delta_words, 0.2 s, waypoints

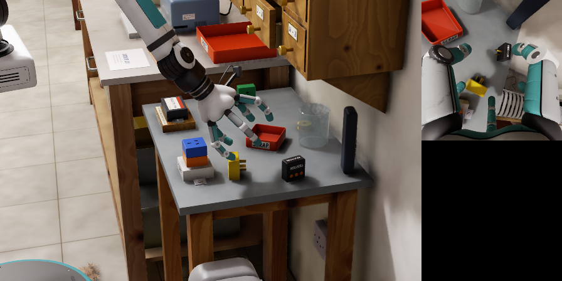R 64 759 1529, 64 77 3, -19 19 -96, 119, tips 0 -68 146, 65 -20 147, 40 54 147, -40 54 147, -64 -21 147. Base. Camera 872, -1 45 89, 100 3 0

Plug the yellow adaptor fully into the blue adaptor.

R right 1 down 1 near 1 cw 1 open 1t500500500i500500500m500500500r500500500l500500500 B500500500
